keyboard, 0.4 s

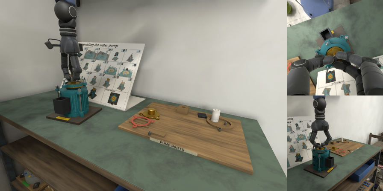R -302 139 619, 0 100 0, -66 0 75, 2, tips 0 -16 159, 15 11 161, -15 6 160. Base. Camera 303, 1 30 95, 100 -4 0

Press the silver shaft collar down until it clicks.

> r1 s1 z6 thumb 0 -6 2 index 0 8 1 middle 0 10 1
